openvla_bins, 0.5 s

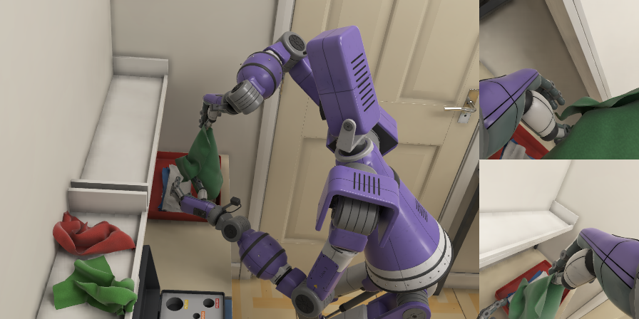R -101 -102 1640, -33 69 65, -39 -72 57, 0, tips 15 39 125, 25 47 125, 6 50 127, -10 43 56. L -163 67 1732, -28 -70 66, 95 -11 30, 36, tips 15 -21 124, 24 -72 126, 6 -73 126, -10 -40 66. Base. Camera 1305, 9 -80 -59

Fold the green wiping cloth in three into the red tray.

128 128 128 128 128 128 0 128 128 128 128 128 128 128 128 128 128 128 128 128 127 130 128 128 128 96 128 128 128 128 128 128 128 128 128 128 128 128 128 128 128
